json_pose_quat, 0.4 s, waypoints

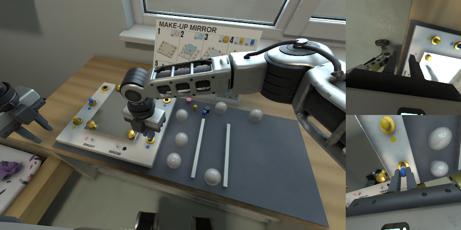R 365 106 82, 1 0 -100, -30 -95 0, 14. L 300 385 156, -1 1 -100, 98 -21 -1, 30. Base. Head 5 52. Camera 115 6 511, 61 5 -79, 8 -100 0
{"right": {"position": [0.365, 0.106, 0.082], "rotation": [0.000, -0.989, 0.151, -0.003], "gripper": 0.014}, "left": {"position": [0.300, 0.385, 0.156], "rotation": [0.005, -0.777, -0.629, 0.001], "gripper": 0.030}, "base": [0.000, 0.000, 0.000], "head": [0.079, 0.907]}

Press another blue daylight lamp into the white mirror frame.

{"right": {"position": [0.366, 0.106, 0.056], "gripper": 0.000}, "left": {"rotation": [0.002, -0.780, -0.626, 0.002]}, "head": [0.075, 0.905]}
